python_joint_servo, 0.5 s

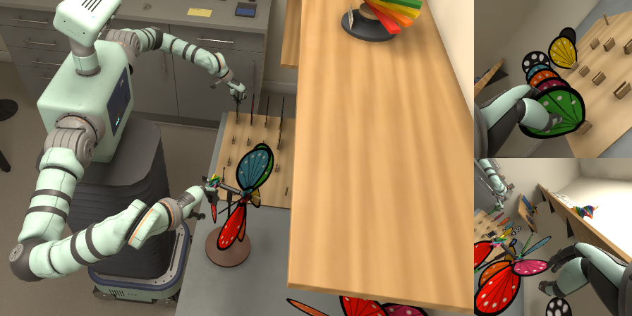R joints 5 83 30 103 146 -79 -21, 415 -391 1248, 41 25 -88, 48 76 44, 26, tips 13 20 104, 20 59 106, 5 58 105. L joints 0 65 -11 110 61 -60 44, 422 407 889, 2 1 -100, -100 4 -2, 0, tips 14 -35 103, 20 -44 105, 5 -43 105. Torso joints 313. Base. Camera 507 -881 1994, -4 66 -75, 99 10 3
right.servo_j([0.086, 1.453, 0.528, 1.796, 2.547, -1.376, -0.375])
right.gripper.move(0.026)
right.move_thumb(0.013, 0.020, 0.104)
right.move_index(0.020, 0.059, 0.106)
right.move_middle(0.005, 0.058, 0.105)
left.servo_j([0.009, 1.134, -0.199, 1.923, 1.059, -1.045, 0.762])
left.gripper.move(0.000)
left.move_thumb(0.014, -0.035, 0.103)
left.move_index(0.020, -0.044, 0.105)
left.move_middle(0.005, -0.043, 0.105)
torso.move(0.313)
base.move(0.000, 0.000, 0.000)

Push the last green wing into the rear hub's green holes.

right.servo_j([0.088, 1.454, 0.525, 1.794, 2.546, -1.375, -0.376])
right.move_index(0.020, 0.058, 0.105)
left.servo_j([0.121, 1.349, -0.119, 2.010, 1.355, -1.204, 0.870])
left.move_thumb(0.023, -0.080, 0.061)
left.move_index(0.012, -0.017, 0.087)
left.move_middle(0.002, -0.017, 0.083)
